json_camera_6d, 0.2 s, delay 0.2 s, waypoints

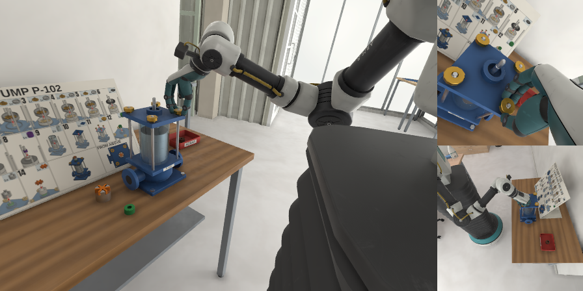R -116 -102 688, -11 90 42, -79 -33 51, 19, tips 11 29 124, 24 63 125, 6 64 124, -10 42 57, -22 41 51. Base. Camera 435, 10 -90 -42
{"arm": {"position": [-0.116, -0.102, 0.688], "rotation": [-0.598, 0.273, -0.753, -0.793, -0.333, 0.510], "gripper": 0.019, "thumb": [0.011, 0.029, 0.124], "index": [0.024, 0.063, 0.125], "middle": [0.006, 0.064, 0.124], "ring": [-0.010, 0.042, 0.057], "little": [-0.022, 0.041, 0.051]}, "base": [0.000, 0.000, 0.000]}

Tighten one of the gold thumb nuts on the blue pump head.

{"arm": {"position": [-0.117, -0.103, 0.689], "rotation": [-0.601, 0.275, -0.751, -0.792, -0.330, 0.513], "gripper": 0.019, "thumb": [0.011, 0.028, 0.124], "index": [0.023, 0.064, 0.125], "middle": [0.006, 0.065, 0.124], "ring": [-0.010, 0.041, 0.057], "little": [-0.021, 0.041, 0.052]}, "base": [0.000, 0.000, 0.000]}
